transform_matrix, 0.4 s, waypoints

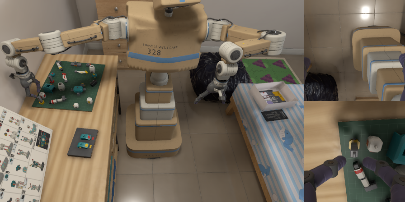R 186 -732 881, 0 0 -100, -98 20 0, 23, tips 0 -20 146, 0 20 146. L 345 219 997, 0 0 -100, 0 -100 0, 126, tips 0 75 146, 0 -74 147. Base. Camera 943 -171 1784, -61 9 -79, 6 100 7
right matrix: -0.205 -0.979 -0.001 0.186 -0.979 0.205 -0.001 -0.732 0.001 0.001 -1.000 0.881; gripper: 0.023; thumb: 0.000 -0.020 0.146; index: 0.000 0.020 0.146
left matrix: 1.000 0.001 -0.002 0.345 0.001 -1.000 0.001 0.219 -0.002 -0.001 -1.000 0.997; gripper: 0.126; thumb: 0.000 0.075 0.146; index: 0.000 -0.074 0.147
base: 0.000 0.000 0.000

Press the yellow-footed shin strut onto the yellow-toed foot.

right matrix: -0.209 -0.978 0.000 0.186 -0.978 0.209 -0.001 -0.732 0.001 0.000 -1.000 0.857
left matrix: 1.000 0.001 -0.003 0.345 0.001 -1.000 -0.001 0.219 -0.003 0.001 -1.000 0.997
